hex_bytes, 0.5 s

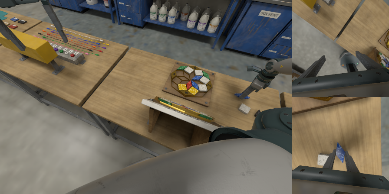R 645 697 463, 0 100 0, 70 0 71, 36. L -359 265 401, 0 100 0, 94 0 34, 128. Base. Head -20 57. Camera 735, 0 84 54, 100 0 0

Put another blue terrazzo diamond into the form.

C006E96978077FB951CBD7FF7FE800800800800000800800800800800
